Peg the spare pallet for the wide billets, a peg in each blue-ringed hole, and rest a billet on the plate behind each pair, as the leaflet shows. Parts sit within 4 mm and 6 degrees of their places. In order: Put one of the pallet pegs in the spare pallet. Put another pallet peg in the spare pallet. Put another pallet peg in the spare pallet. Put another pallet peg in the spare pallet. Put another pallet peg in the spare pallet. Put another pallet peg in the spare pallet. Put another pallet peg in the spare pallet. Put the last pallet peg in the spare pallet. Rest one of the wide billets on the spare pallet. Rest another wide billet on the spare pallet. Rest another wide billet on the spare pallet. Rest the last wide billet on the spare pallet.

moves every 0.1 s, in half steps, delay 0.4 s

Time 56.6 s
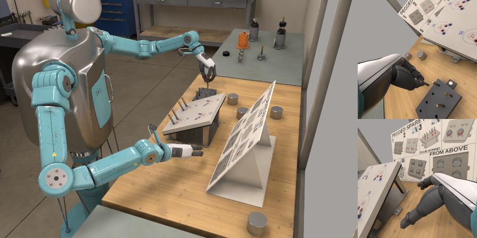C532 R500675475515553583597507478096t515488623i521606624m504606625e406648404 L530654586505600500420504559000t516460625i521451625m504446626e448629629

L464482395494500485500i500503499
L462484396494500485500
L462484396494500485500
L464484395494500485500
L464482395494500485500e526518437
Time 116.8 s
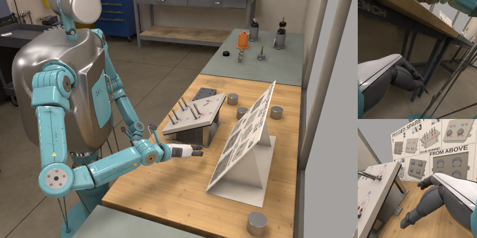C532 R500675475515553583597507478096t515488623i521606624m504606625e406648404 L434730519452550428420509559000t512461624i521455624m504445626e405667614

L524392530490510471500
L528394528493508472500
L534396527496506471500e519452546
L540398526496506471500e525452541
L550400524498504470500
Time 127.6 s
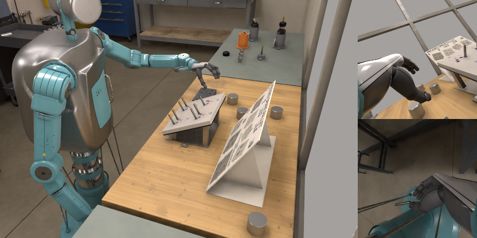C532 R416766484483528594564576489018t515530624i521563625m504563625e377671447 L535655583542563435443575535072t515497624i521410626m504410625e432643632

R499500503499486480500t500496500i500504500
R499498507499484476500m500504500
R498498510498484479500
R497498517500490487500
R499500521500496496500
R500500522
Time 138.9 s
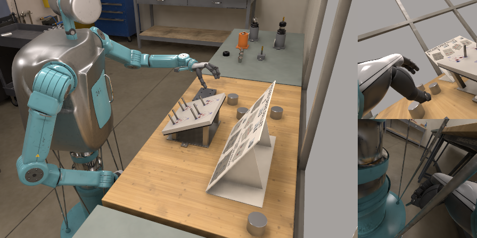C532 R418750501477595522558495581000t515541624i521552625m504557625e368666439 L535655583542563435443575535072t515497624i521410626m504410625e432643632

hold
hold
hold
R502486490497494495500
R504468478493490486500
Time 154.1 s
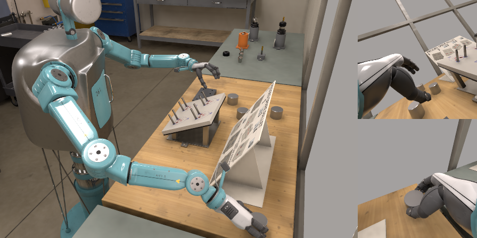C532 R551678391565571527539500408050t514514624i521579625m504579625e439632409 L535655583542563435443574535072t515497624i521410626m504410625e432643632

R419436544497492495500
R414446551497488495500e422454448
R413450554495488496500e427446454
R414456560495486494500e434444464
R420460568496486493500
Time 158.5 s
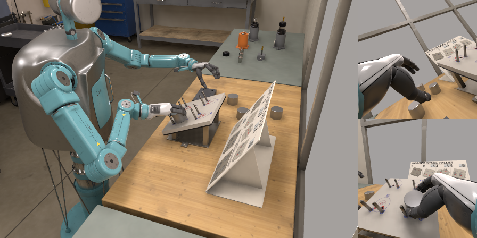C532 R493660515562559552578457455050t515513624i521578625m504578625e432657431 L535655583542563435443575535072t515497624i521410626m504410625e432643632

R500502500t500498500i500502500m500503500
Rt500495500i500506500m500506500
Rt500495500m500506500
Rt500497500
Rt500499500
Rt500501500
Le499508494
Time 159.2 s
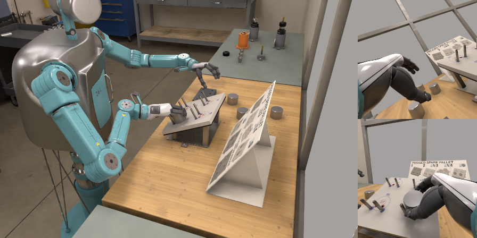C532 R493661515562559552578457455062t515507624i521584625m504585625e432658431 L535655583542563435443575535072t515497624i521410626m504410625e432643632

Le500520482
Le500530473
Le501532468
R497496499t500498500i500503500m500503500 L502500499499498503500e501528468
R488476495t500496500i500505500m500505500 L505502502496494506500e499518480
R483454489m500504500 L509502504494488510500
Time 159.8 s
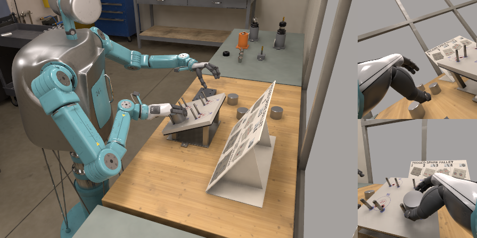C532 R493661515562559552578457455064t515507624i521586625m504586625e432658431 L535655583542563435443575535072t515497624i521410626m504410625e432646629

R484434477501502502500t500497500e515484490 L515504508491482513500
R491426464503504505500e521476485 L520504508489478519500
R516436444505508511500e519468472 L522506507487474522500
R541454427507512514500e513464460 L522506509487474522500
R558468416508516516500e507460452 L523506511487474522500
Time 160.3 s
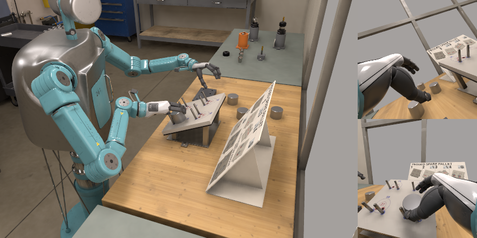C532 R490654514562559552578458454071t515504624i521590625m504590625e434656430 L536656584543563435437572529072t515497624i521410626m504410625e431650625

R562478410510520520500e501460450 L523506511487474522500
R553482406513522520500e496460453 L522506509487472522500
R537482405515524524500e491464455 L522504509486474521500
R520480407515526524500e492466462 L521504510486474521500
R505480414515524524500e490468467 L522506509487474522500
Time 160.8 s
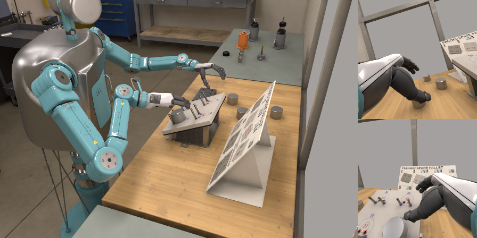C532 R498641496560563549577470444072t515503624i521591625m504591625e436646419 L542657586544565438420559505072t515497624i521410626m504410625e432645630

R497486432511520521500e491476473 L524508508487472522500
R493490452508516516500e494482483 L525506510487472522500
R496494475 L523508511487472522500
R498498492 L523510511487472522500
L525512510487472522500
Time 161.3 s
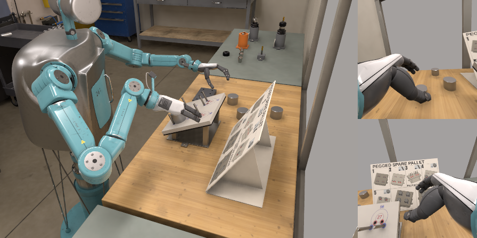C532 R504636472556569546567494426072t515503624i521591625m504591625e433638409 L548659589545567441411541479072t515497624i521410626m504410625e436643629

R500500500 L526510507486474521500
L525512505488474520500
L525516505489474522500
L525522501491480518500
L521524496493486513500
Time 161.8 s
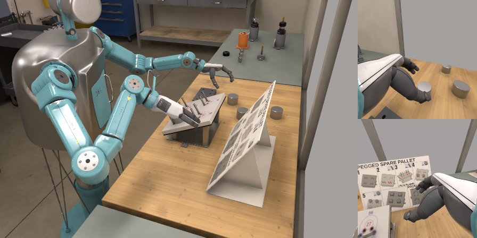C532 R503635467555570545563500423072t515503624i521591625m504591625e432637407 L555662591545569443414518453072t515497624i521410626m504410625e442647619

L512516496496492506500
hold
L500500500
hold
hold
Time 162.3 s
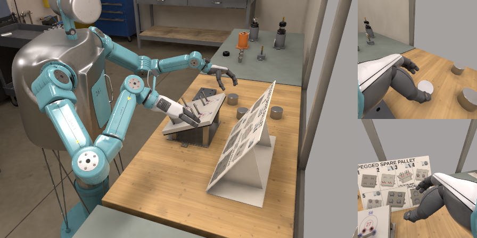C532 R503635467555570545563500423072t515503624i521591625m504591625e432637407 L560667591544571445422500437072t515497624i521410626m504410625e448646612

hold
L507518496
L514538493t500496500i500502500m500503500
L516546487t500497500i500501500m500501500
L515544486t500492500i500504500m500503500
L512540487t500496500m500504500
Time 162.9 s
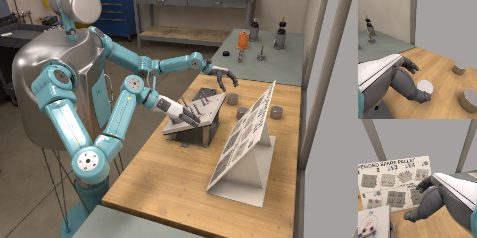C532 R503635467555570545564500423072t515503624i521591625m504591625e432637407 L561668591545571446422501437072t515497624i521410626m504410625e449646611

L510534488t500491500i500508500m500510500
L505520493t499500500i500510500m500511500
L503508496t500494500i500502500m500499500
Lt500489500i500503500m500498500
Lt501482498i500505499m500499499
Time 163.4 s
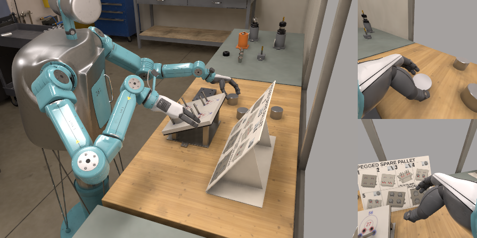C532 R503635467555570545563500423072t515503624i521591625m504591625e432637407 L565679588545571445422500437061t515491624i521414626m504415625e451647605

hold
Lt501482497i499513498m500508499
L501498502i499514498m500509499
Li499515498
L501498502
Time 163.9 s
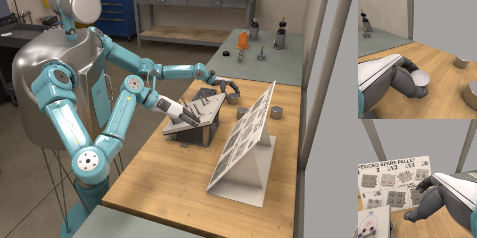C532 R503635467555570545564500423072t515503624i521591625m504591625e432637407 L565680587545571446422500437051t515483624i521418625m504417625e452647604

Li500513499
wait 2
L500478500
L497456499
L491430496499502498500e495492525
L480414488500508496500
L463410476501516493500
L444422466502522490500
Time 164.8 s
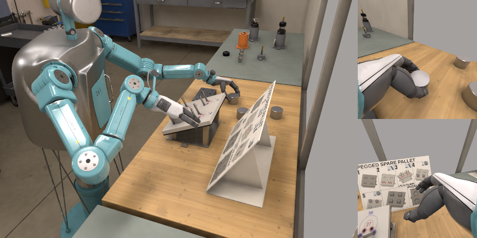C532 R503635467555570545564500423072t515503624i521591625m504591625e432637407 L565678587545571446422500437050t515484624i521420625m504419625e452646605

L429438458500528487500
L421448451499532485500
L417458448501534484500
L415462447501534484500
L415468447501534484500e451500545
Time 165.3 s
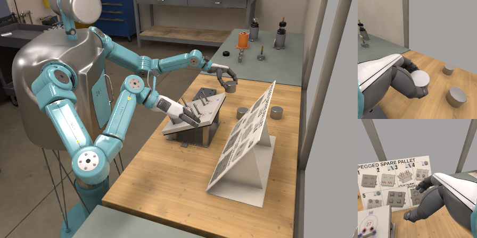C532 R503635467555570545564500423072t515503624i521591625m504591625e432637407 L556657582542569441416506446050t515484624i521420625m504419625e445647615

L415474447501536484500
L415480447501536484500
L415484449498534483500
L417490448498534483500
L417498448501536484500
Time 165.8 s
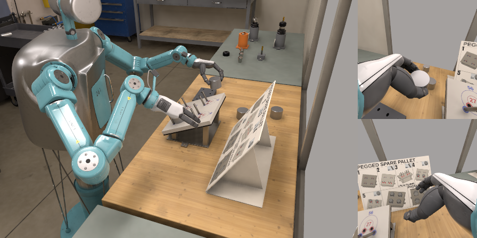C532 R503635467555570545564500423072t515503624i521591625m504591625e432637407 L533647568533564431406520473050t515484624i521420625m504419625e432649626

L421508446501534484500t503481496
L431520448499532485500
L453536457499526489500
L475548468500518491500
L496552479
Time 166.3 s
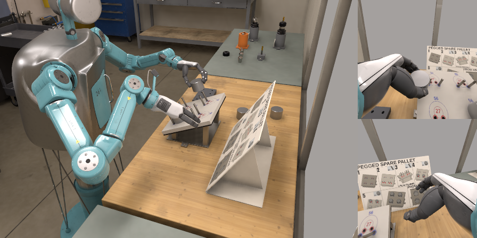C532 R503635467555570545564500423072t515503624i521591625m504591625e432637407 L510644554520560423406535503050t515484624i521420625m504419625e422648634

L508546489
L512530496500502500500
L508514498
L504504500500500500500
hold
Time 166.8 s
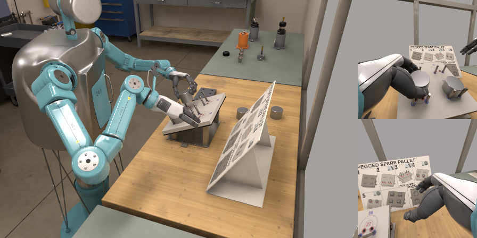C532 R503635467555570545564500423072t515503624i521591625m504591625e433637407 L502655545512559420411542518050t516484624i521420625m504419625e420649633

hold
hold
hold
hold
hold
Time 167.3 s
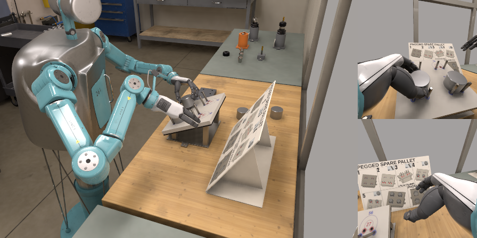C532 R503635467555570545564500423072t515503624i521591625m504591625e433637407 L503658545511559420411542518050t516484624i521420625m504419625e421649633

L500504500
L500510500
L498512501
L497510499t501486498i499509499m501504499
L498506501t500495500i500503500m500502500
Lt500501500i500499500m500499500
Lt500501500i500499500m500499500
Lt500501500i500498500m500498500
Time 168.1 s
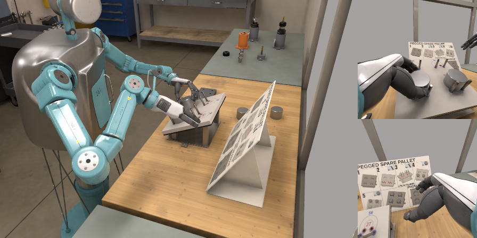C532 R503635467555570545564500423072t515503624i521591625m504591625e432637407 L503661545511559420411542518050t515485624i521420625m504419625e420649633

Lt500502500i500497500m500497500
Lt501506500i500494500m500494500
Lt500507500i500496500m500496500
Lt500504500m500498500
hold
L498498501t500503500i500497500m500498500
L493482513t500504500i500495500m500496500
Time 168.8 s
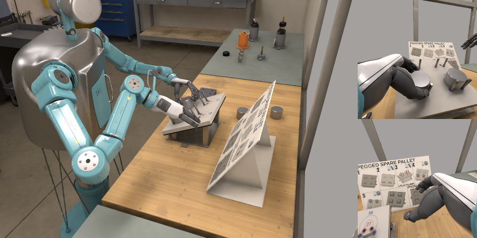C532 R503635467555570545564500423072t515503624i521591625m504591625e432637407 L503661545511559420411542518060t515490624i521415626m504414625e420649633

L488466529501498502500t500504500i500496500
L485462550501492506500
L488474565503486514500
L496498567504480521500
L509516561503474523500
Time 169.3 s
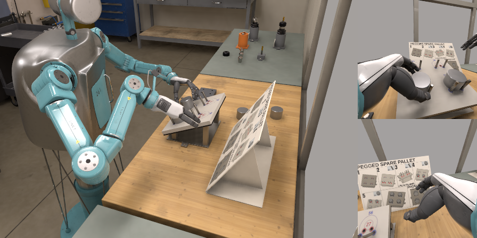C532 R503635467555570545564500423072t515503624i521591625m504591625e432637407 L502657548512559420411542518071t515496624i521410626m504410625e419647636

L533528551502472526500
L555530542502474526500
L579530531504474525500
L593528524505476522500
L600526516504478521500
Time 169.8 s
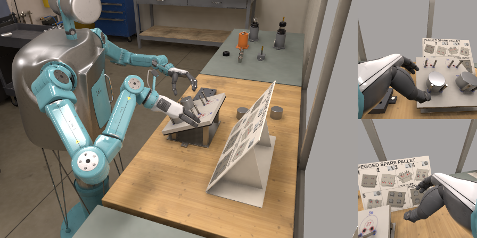C532 R503635467555570545564500423072t515503624i521591625m504591625e432637407 L504658564515564424403524501072t515497624i521410626m504409625e413643641

L598522511505480518500
L580518506503482514500
L558512504503488510500
L530506502503494505500
hold
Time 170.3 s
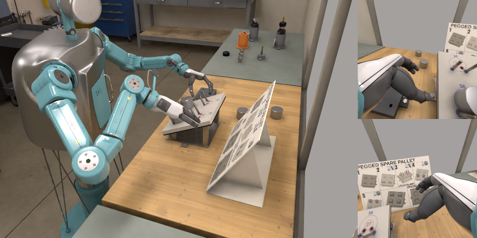C532 R503635467555570545563499423072t515503624i521591625m504591625e433637407 L525664570517568429402506483072t515497624i521410626m504409625e426648632

hold
L500500500
hold
B501505495
B502514486
B503525475
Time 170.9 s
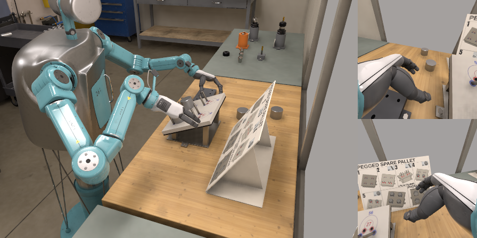C532 R503635467555570545564500423072t515503624i521591625m504591625e433637407 L535667570517571431403500476072t515497624i521410626m504409625e436648624

B504536465
B506545457
B508551450
B509557443
B510562438
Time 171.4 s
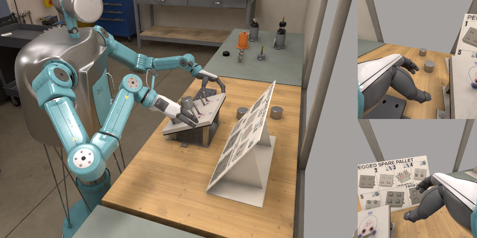C532 R500635468558570541558500419072t515503624i521591625m504591625e426637414 L540667569512571431402500482072t515497624i521410626m504409625e445648630

B510565436
B511566435
B511566435
B510564436
B509560440
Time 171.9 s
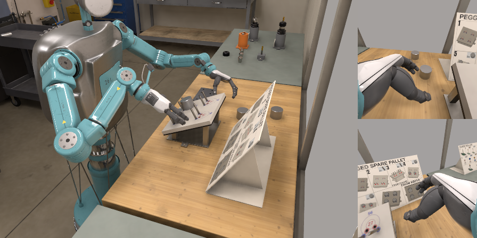C532 R494635474565570529541500409072t515503624i521591625m504591625e412637432 L552667566499571429400500502072t515497624i521410626m504409625e467648642

B509555445
B508548452
B506540460
B504531469
B502522478
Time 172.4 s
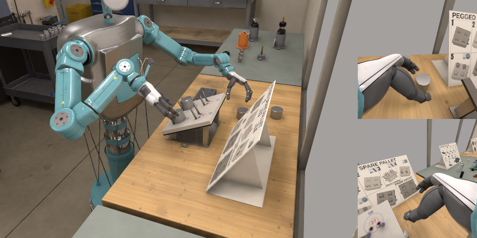C532 R488635484570570511517499401072t515503624i521591625m504591625e397637467 L567667557481571432404500527072t515497624i521410626m504409625e509648653

B501512488
hold
hold
hold
hold
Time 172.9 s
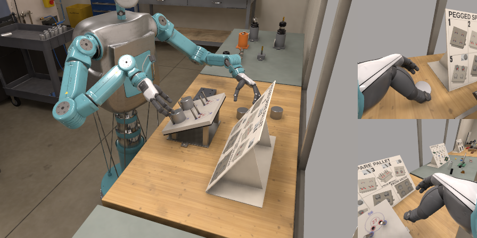C532 R486635488571570504506499400072t515503624i521591625m504591625e394637481 L573667553474571434407500537072t515497624i521410626m504409625e525648654

hold
hold
hold
hold
L501520502
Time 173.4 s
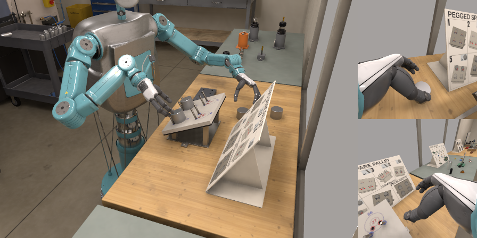C532 R486635488571570504506500400072t515503624i521591625m504591625e394637481 L573667552474571434407500537072t515497624i521410626m504409625e524648654

L501538502t500497500i500502500m500503500
L497548495t500496500i500504500m500504500
L496546488t500493500i500506500m500507500
L495542487t500489500i500511500m500511500
L494532488t500499500i500500499m500501500
L496518493t500494500i500502500m500501500
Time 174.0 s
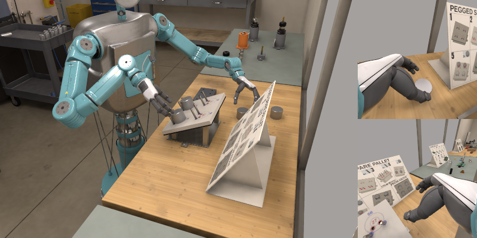C532 R486635488571570504506500400072t515503624i521591625m504591625e394637481 L573673552474571434407500537069t515495624i521411626m504411625e523650653

Lt500486498i500508499m500504499
Lt501480497i499513499m501508499
L500500500
L500496500t501482497i499513498m500509499
L500478500
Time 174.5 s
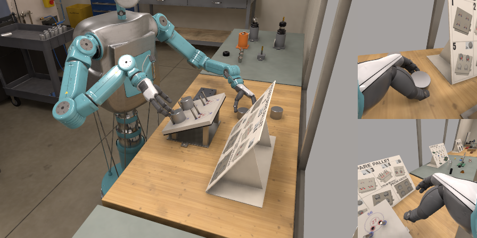C532 R486635488571570504506500400072t515503624i521591625m504591625e394637481 L572680550474571434407500537054t515487624i521418625m504418625e521652651

L502454499
L502422499i500512499
L499402498
L495388491499500498500
L488388481498498496500
L475398464495498491500
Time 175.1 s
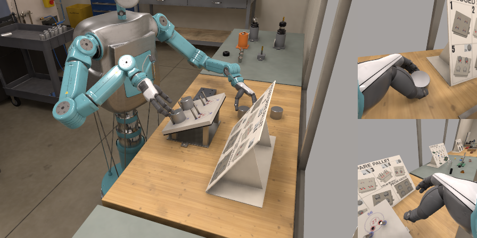C532 R486635488571570504506500400072t515503624i521591625m504591625e394637481 L572674549474571435407500537050t515485624i521420625m503420625e523650651

L462412448494496488500
L448436430492494484500
L436458418490492480500
L421474421490492480500e476526436
L412480428490494480500e469528439
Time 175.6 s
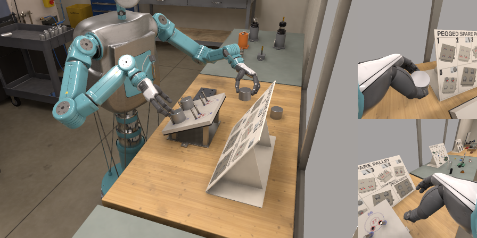C532 R486635488571570504506500400072t515503624i521591625m504591625e394637481 L568647544478570433407505536050t515485624i521420625m503420625e528645645

L404482439491494482500e461530441
L399482448492494484500e455530442
L394482455492494484500e457524446
L392486461493494486500e469510453
L396492463494496488500e470508455
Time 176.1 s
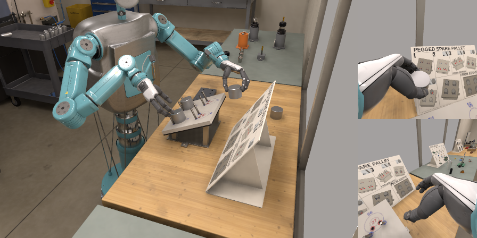C532 R486635488571570504506500400072t515503624i521591625m504591625e394637481 L549637524494567426407523528050t515485624i521421625m503420625e521651628

L406500465494496488500e462512457
L429524467495496489500
L454542472495498491500
L485550483
L506546490t503481497m501507498
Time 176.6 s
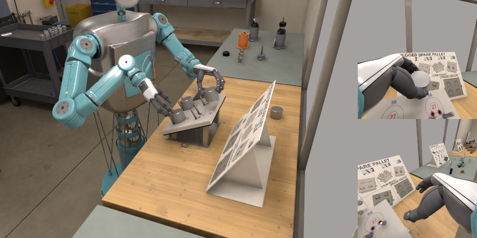C532 R486635488571570504506500400072t515503624i521591625m504591625e394637481 L522634514507561421410537521050t515485624i521421625m503420625e511655615

L512532496500500500500
L506516499
L502506499
hold
hold
